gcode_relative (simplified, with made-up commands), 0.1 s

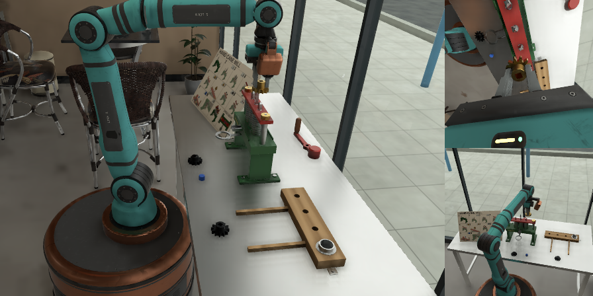R 499 -115 349, 0 -1 -100, 100 -5 0, 27. Base. Camera 156 -1301 810, 16 85 -50, 99 -16 5

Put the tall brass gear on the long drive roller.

G91 G1 X2.4 Y15.1 Z4.4 A0.0 B0.2 C-0.9 S15.6
